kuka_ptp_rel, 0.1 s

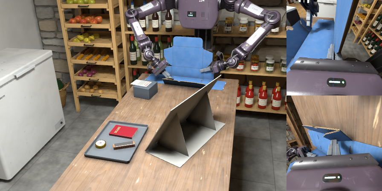R joints 72 47 -104 88 -31 22 -46, 491 -81 883, 2 70 -71, -2 -71 -70, 0. L joints 52 67 -101 105 -12 37 -147, 348 98 904, -1 -94 -35, -100 1 0, 3. Torso joints 804. Base. Camera 2255 529 1694, -81 -37 -45, -39 92 -6

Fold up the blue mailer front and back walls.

R: GRIP(0.3)
L: GRIP(0.0)
